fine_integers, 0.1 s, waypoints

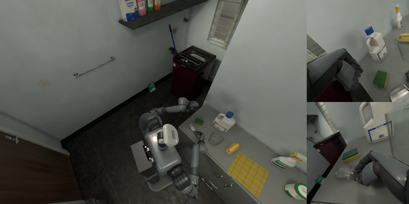R 502 88 25, -10 85 -52, 99 9 -5, 1, tips 17 36 123, 24 47 121, 6 59 126, -13 42 60. L 549 242 243, 22 -15 -96, -96 12 -24, 0, tips 23 -44 81, 23 -47 124, 6 -43 75, -13 -40 67. Base. Camera -51 -230 1301, 19 58 -79, 91 -40 -8
50207,8788,2497,-15306,-16279,-7983,105,1679,3559,12325,2357,4730,12110,560,5897,12566,-1338,4174,6009,54947,24212,24302,-19991,23021,-3947,0,2337,-4370,8075,2349,-4728,12387,560,-4347,7491,-1309,-4010,6675,0,0,0

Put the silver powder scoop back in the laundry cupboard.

50230,8816,2403,-15342,-16307,-8013,0,1698,3661,12318,2357,4831,12210,560,5694,12565,-1360,4134,5958,54938,24295,24290,-19994,23024,-3946,0,2339,-4420,8078,2357,-4725,12421,560,-4346,7481,-1311,-3988,6749,1,0,-1
